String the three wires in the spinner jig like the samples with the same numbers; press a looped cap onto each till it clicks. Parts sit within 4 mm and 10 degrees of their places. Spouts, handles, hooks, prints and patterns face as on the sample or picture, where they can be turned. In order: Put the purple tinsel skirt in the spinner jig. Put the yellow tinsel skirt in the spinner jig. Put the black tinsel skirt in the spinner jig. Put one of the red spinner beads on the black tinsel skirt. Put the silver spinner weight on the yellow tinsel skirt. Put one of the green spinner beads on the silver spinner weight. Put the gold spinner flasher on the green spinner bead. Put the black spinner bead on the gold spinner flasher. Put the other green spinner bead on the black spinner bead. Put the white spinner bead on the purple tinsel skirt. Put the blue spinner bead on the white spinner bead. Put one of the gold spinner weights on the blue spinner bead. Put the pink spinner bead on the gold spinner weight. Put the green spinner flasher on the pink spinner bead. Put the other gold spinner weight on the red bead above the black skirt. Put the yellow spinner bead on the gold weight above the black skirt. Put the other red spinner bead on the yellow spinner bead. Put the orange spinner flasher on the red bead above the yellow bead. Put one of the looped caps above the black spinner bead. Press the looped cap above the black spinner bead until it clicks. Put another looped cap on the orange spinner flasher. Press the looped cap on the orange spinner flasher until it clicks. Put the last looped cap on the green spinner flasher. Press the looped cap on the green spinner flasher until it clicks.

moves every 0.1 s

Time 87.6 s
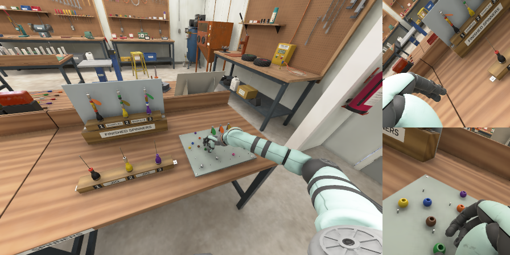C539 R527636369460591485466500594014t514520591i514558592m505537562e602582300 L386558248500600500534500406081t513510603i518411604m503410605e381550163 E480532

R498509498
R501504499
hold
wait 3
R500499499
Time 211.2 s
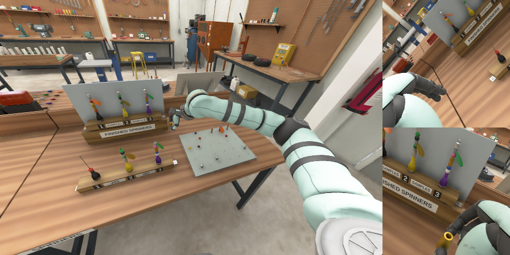C539 R480588356460591487468500595004t515526590i515548592m506538553e577559320 L386558248500600500534500406081t513510603i518411604m503410605e381550163 E480532

R457488477500497500500
R456493477500497500500
R456497477500497500500
R456498477500497500500
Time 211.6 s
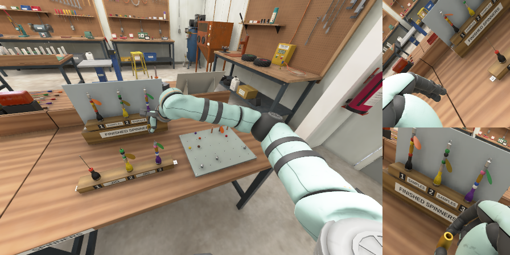C539 R460585346462591485464500593004t515526590i515548592m506538553e559558323 L386558248500600500534500406081t513510603i518411604m503410605e381550163 E480532

R455499477500497501500
R455499477500497501500
R456499477501497501500
R456499477501497501500
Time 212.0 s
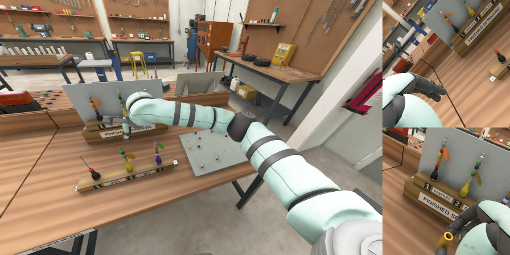C539 R439585336462591483459500591004t515526590i515548592m506538553e540558322 L386558248500600500534500406081t513510603i518411604m503410605e381550163 E480532

R456499477500497500500
R457499477500498500500
R457499478501498501500
R461499480501497501500e462495481
